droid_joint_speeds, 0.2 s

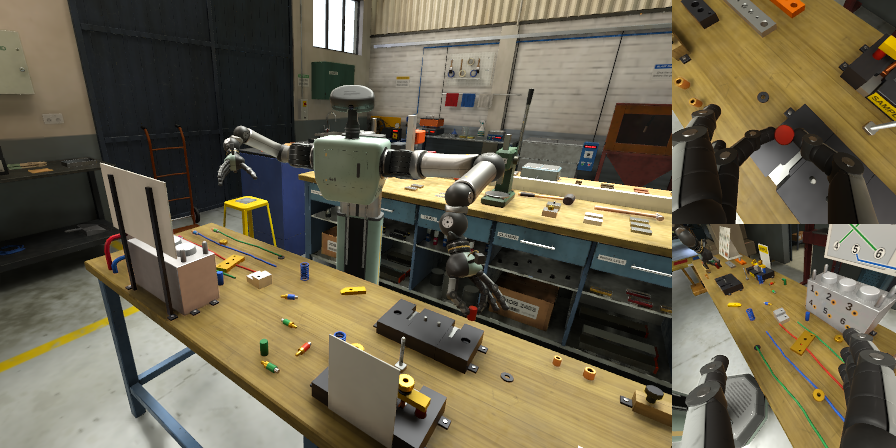R joints 102 143 -73 126 -68 54 148, 256 -458 304, 66 58 -48, 65 -76 -2, 126, tips 0 -75 145, 23 74 147, 0 74 147, -23 74 147. L joints 112 68 -119 93 -59 -24 -131, 639 549 138, 51 34 -79, 50 -87 -5, 16, tips 0 18 144, 23 -77 145, 0 -16 146, -23 -77 145. Torso joints 717. Base. Camera 1490 493 655, -87 -34 -35, -37 93 2

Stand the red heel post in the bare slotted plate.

[0.00, 0.01, 0.00, 0.00, 0.00, 0.00, -0.01, 0.00, 0.000, 0.000, 0.000, 0.000, 0.000, 0.000, 0.000, 0.000, 0.000, 0.000, 0.000, 0.000, -0.29, -0.04, -0.06, -0.08, 0.35, -0.07, -0.07, 0.99, 0.000, 0.000, 0.000, 0.000, 0.000, 0.000, 0.000, 0.000, 0.000, 0.000, 0.000, 0.000, 0.001, 0.000, 0.000, 0.00]
